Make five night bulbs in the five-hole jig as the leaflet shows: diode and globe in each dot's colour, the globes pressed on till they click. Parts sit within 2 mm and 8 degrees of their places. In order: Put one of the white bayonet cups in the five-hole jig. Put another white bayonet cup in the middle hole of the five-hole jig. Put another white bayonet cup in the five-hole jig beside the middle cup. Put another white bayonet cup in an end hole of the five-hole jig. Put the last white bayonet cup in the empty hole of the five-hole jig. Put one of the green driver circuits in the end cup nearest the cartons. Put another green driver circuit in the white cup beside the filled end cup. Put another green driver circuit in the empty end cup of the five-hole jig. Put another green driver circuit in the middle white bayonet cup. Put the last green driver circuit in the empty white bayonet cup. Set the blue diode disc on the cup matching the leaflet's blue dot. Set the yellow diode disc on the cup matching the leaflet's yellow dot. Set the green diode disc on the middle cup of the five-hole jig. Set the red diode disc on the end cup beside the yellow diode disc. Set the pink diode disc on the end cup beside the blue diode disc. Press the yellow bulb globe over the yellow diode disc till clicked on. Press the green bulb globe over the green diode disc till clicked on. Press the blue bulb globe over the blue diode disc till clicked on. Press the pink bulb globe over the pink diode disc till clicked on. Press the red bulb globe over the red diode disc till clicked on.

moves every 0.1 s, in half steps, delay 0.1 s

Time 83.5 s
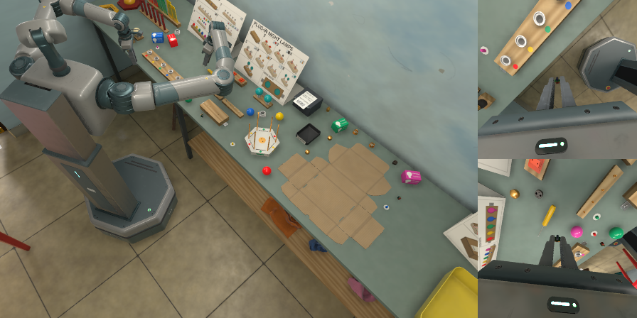C559 R454814603470594513460500408015e484758510 L353820609500600500511500401015e270734618

R353506573502456500500
R353508573502456500500
R353510573502456502500
R353510573500454500500
R353512573500454500500
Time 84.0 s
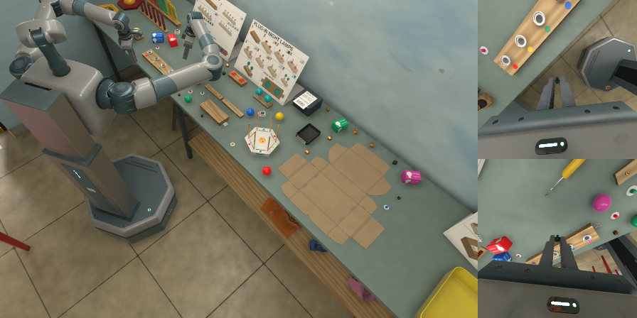C559 R423817619467594502493500400015e470760536 L353820609500600500511500401015e270734618

R355512573502456500500
R355512573502456500500
R355512573502456500500
R357512572502456500500
R368512566502458500500
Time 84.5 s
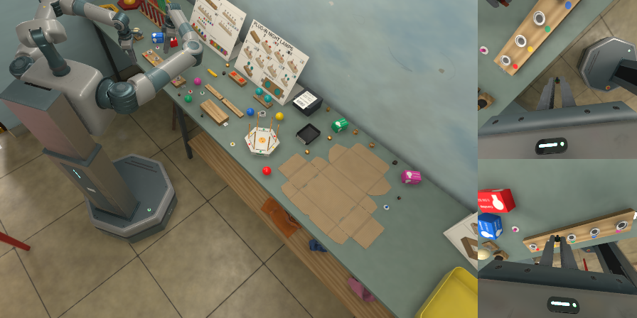C559 R391820635467594490527499404015e443761561 L353820609500600500511500401015e270734618

R383512559504464499500
R409518546504472499500
R435524533504480497500
R465520517502488500500
hold
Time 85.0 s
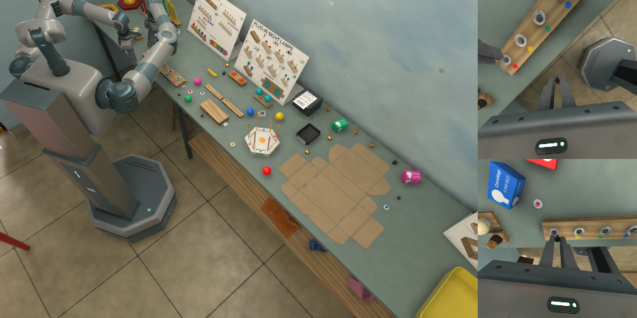C559 R368823647471594483550500414015e412759576 L352820609500600500511500401015e270734618

hold
hold
hold
hold
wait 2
R503498493 L502498498
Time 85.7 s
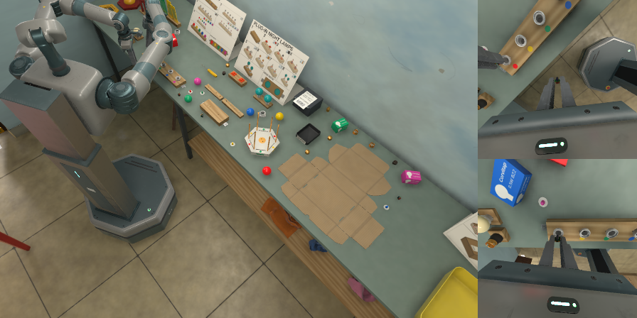C559 R366825648471594482553500415015e408760577 L352820609500600500511500401015e270734618

hold
R503498493
L502498498
hold
hold
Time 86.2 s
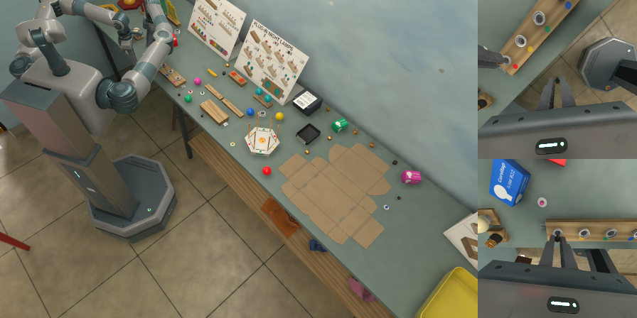C559 R366825647471594482552500415015e409760577 L353820609500600500511500401015e270734618

R499508496
R499516496500500498500
R499522496
R502518498
hold
R501504496
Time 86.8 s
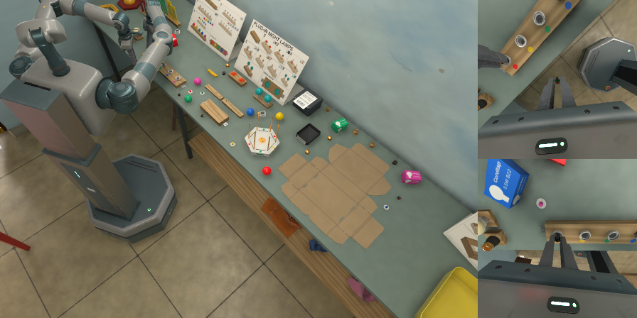C559 R366828648472594482552499415015e408761577 L353820609500600500511500401015e270734618

hold
hold
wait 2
R500498498
R500500498
R499504496
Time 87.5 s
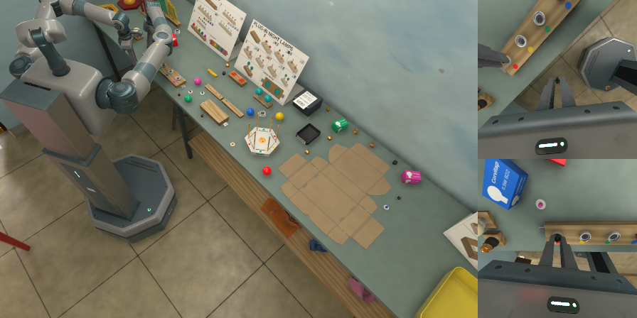C559 R366829648472594482552499415015e408762577 L353820609500600500511500401015e270734618

R501506496
R501508496
hold
hold
hold
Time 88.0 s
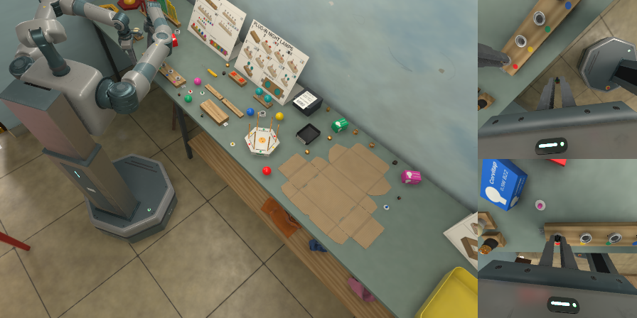C559 R366831648472594482552499415015e407763577 L353820609500600500511500401015e270734618

hold
R499498496500500500514
hold
hold
hold
hold
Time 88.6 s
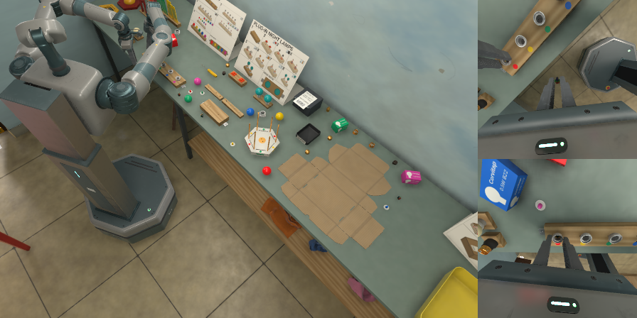C559 R366831648472594482552499415029e407763577 L353820609500600500511500401015e270734618

R501498496
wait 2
R508478490502496500500
R521460482502492500500
R552456462504480497500
R580468440503468495500 L502498498
R604482415505458495500
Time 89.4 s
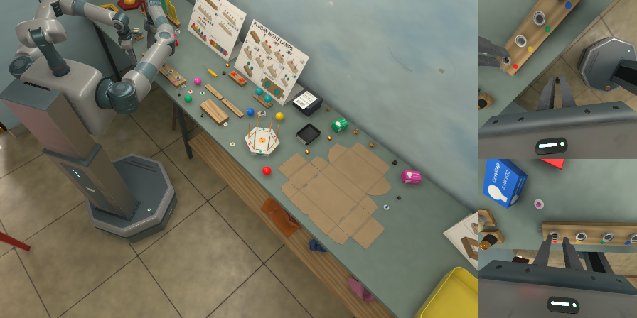C559 R369826645474595482557500417029e413761576 L353820609500600500511500401015e270734618

R613490399505452495500
R610494383505448495500
R602494374505444495500
R595494368505444495500
R592492364507444495500 L500498500
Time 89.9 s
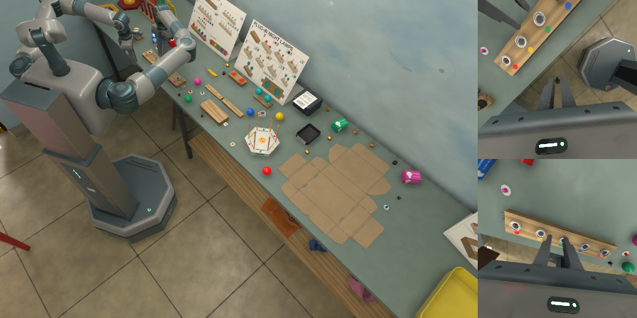C559 R392824625485597480581501442029e441760563 L353820609500600500511500401015e270734618

R587494361507444495500 L510498508500492500500
R585494359507444497500 L522498520500484500500
R580496356506444499500 L539498533500476500500
R578498357506446499500 L549498543502468500500
R576498357506446499500 L557498550502464500500
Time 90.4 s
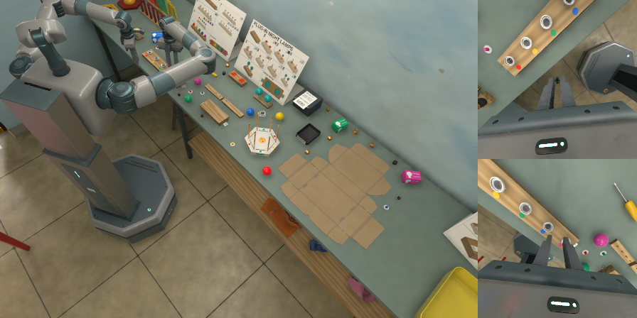C559 R413823593497599484599500484029e470759536 L357820614500600499520500402015e275735618

R574500357508446498500 L559500554502462500500
R574500357508444500500 L559504554502460500500e564512494
R575502359507444503500 L559506554502460500500e566514491
R577502361507444503500 L557508554502462498500e561514490
R577504361507446503500 L555512551502464498500e559518489
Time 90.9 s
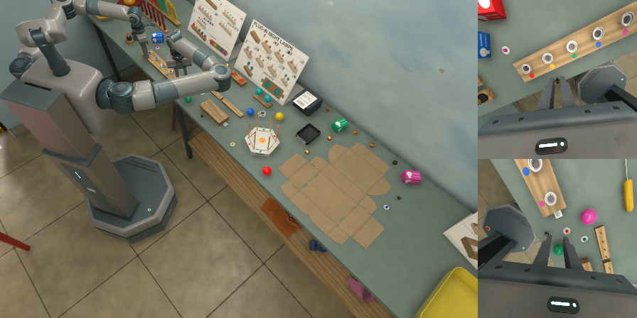C559 R428823567502599490598500520029e484758510 L369821624499600499545500411015e286737617

R577504363507446503500 L545516544502470498500
R574504366507446505500 L535518534502476500500
R570504377507450505500 L520514521502486500500
R562504390507456505500
R550502411505464503500
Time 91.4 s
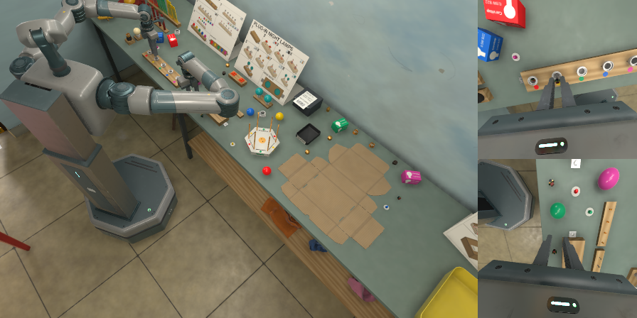C559 R446825538502600497582500557029e491754469 L379824633499600499563500422015e297741615

R540502433502472502500
R525500459500482502500
hold
R503498493500498500500
hold
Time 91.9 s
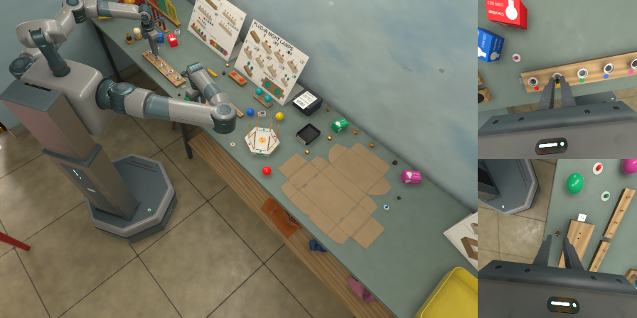C559 R454826525500600500570500572029e488749448 L379825634500600500563500423015e297741615

hold
hold
L498498498
R496498501 L496498499
R494498503
hold
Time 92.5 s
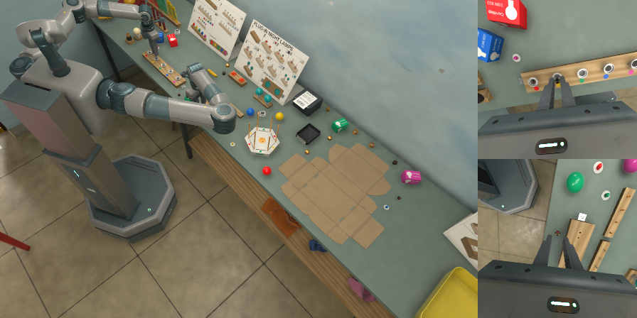C559 R454826525500600500570500571029e488749448 L379825634500600500563500422015e297741615

hold
hold
R498506498500498500491 L496508499
R498516498500496500500 L496518499
R498530498 L496522499
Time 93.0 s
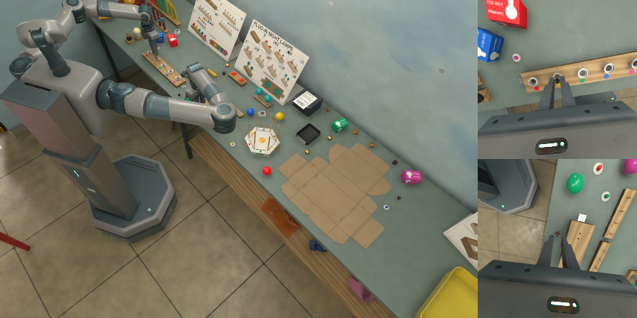C559 R454826525500600500569500572020e488749448 L378825634500600500563500422015e297741615

R498540500 L498520498
R498546500
R498548498
R498536498
R498522498
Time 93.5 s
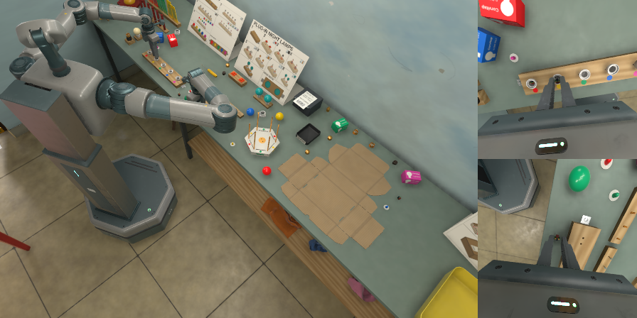C559 R454836525500600500569500573020e488751450 L378829634500600500563500422015e297744615

R498508500
R498502498
hold
L498498498
hold
R498498500500500500480
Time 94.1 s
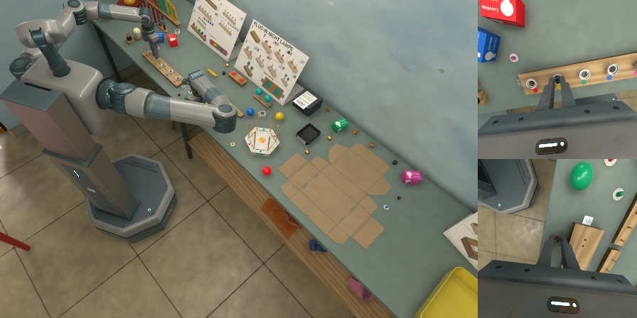C559 R454838525500600500569500573020e488752450 L378829633500600500563500422015e297744615

hold
hold
hold
hold
hold
hold
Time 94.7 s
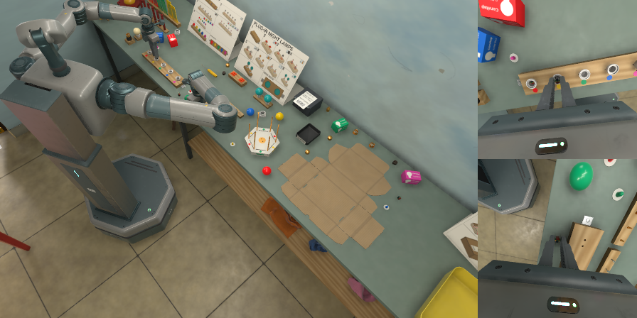C559 R454838526500600500569500573015e488752450 L378829633500600500563500422015e297744615

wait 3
R498494498
R498490498
R498478498
R498462498
R498450498
R498446498
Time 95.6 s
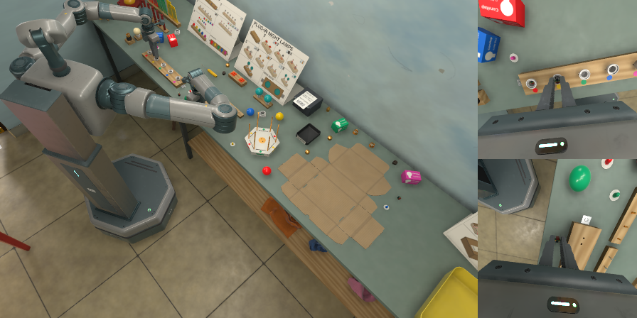C559 R454833526500600500569500573015e488751449 L378829633500600500563500422015e297744615

R498456498
R498474498
hold
R498496498
hold
hold
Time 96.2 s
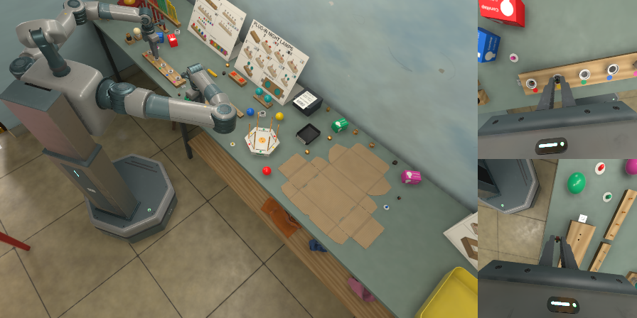C559 R454827526500600500569500573015e488750448 L378829633500600500563500422015e297744615

L498504498
L498510498
L498514498
L498514498
L498510498
hold
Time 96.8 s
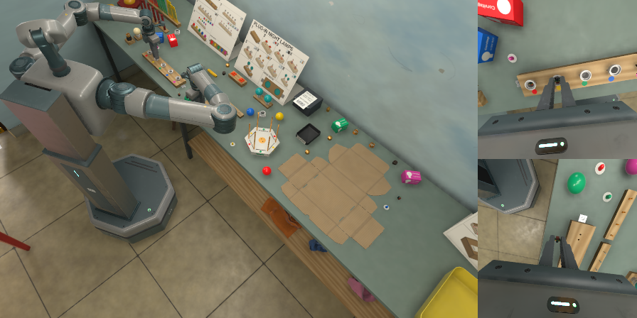C559 R454827526500600500569500573015e488750448 L378831633500600500563500422015e297745615

hold
hold
L498498498500500500514
hold
hold
hold
